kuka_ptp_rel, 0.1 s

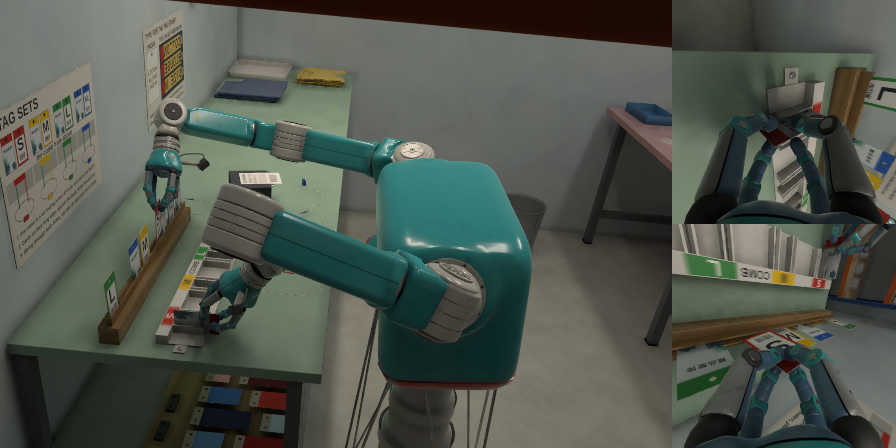R joints 84 42 -48 49 -69 90 154, 623 -182 151, -3 64 -77, 65 60 47, 0, tips 0 -6 123, 7 0 123, 0 7 123, -7 0 123. L joints 116 34 -108 123 -122 69 168, 452 64 48, 61 -1 -79, 57 69 44, 24, tips 0 19 123, 19 0 123, 0 -18 123, -18 0 123. Torso joints 309. Base. Camera 224 1045 788, 0 -89 -46, -100 -4 8

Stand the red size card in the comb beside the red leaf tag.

R: PTP_REL {A1 0.36, A2 0.66, A3 -1.65, A4 7.21, A5 -3.19, A6 -1.04, A7 0.07}
L: PTP_REL {A1 0.72, A2 1.76, A3 1.28, A4 0.92, A5 1.69, A6 -0.14, A7 -2.40}
L: GRIP(24.5)
